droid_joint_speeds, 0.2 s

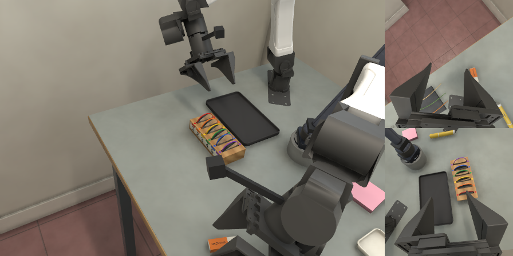R joints 20 12 107 77 51 65, 248 -83 127, -42 52 -74, 78 63 1, 75. L joints -63 -53 137 72 68 112, 217 389 157, 50 18 -85, -9 -96 -25, 75. Camera 241 663 621, 7 -74 -66, -99 -15 6

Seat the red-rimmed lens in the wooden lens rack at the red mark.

[-0.04, -0.10, 0.03, 0.11, 0.01, -0.06, 0.00, 0.00, 0.00, 0.00, 0.00, 0.00, 0.00, 0.00]
